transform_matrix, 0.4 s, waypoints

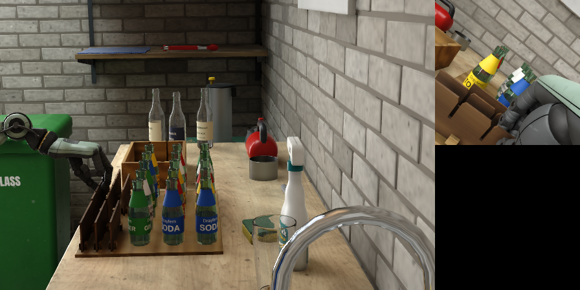R 276 -363 972, 12 -36 -93, 30 -88 38, 0, tips 20 47 148, 31 65 150, 8 65 149, -13 49 75. Base. Camera -1303 -1178 1466, 93 29 -22, 29 -96 -1
matrix: 0.947 0.299 0.116 0.276 0.320 -0.877 -0.358 -0.363 -0.006 0.376 -0.926 0.972; gripper: 0.000; thumb: 0.020 0.047 0.148; index: 0.031 0.065 0.150; middle: 0.008 0.065 0.149; ring: -0.013 0.049 0.075
base: 0.000 0.000 0.000

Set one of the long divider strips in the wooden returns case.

matrix: 0.945 0.305 0.121 0.276 0.328 -0.877 -0.351 -0.363 -0.001 0.371 -0.929 0.975; thumb: 0.022 0.067 0.140; index: 0.028 0.056 0.146; middle: 0.007 0.055 0.145; ring: -0.013 0.050 0.069
base: 0.000 0.000 0.001
